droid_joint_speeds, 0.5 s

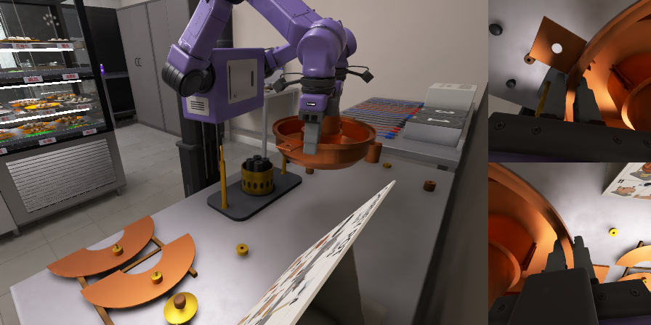R joints 152 -11 -16 99 40 -67 -11, 518 -292 247, 0 1 -100, 15 -99 -1, 15. L joints 117 7 71 83 90 95 49, 482 -46 247, -1 0 -100, 15 -99 0, 16. Torso joints 724. Base. Camera 692 -819 455, -51 75 -41, 83 56 -2

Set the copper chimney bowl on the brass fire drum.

[-0.04, 0.00, 0.00, -0.05, 0.00, -0.02, 0.03, 1.00, -0.02, -0.01, -0.01, -0.04, 0.00, 0.00, -0.03, 1.00, 0.000, -0.259, 0.000, 0.001]
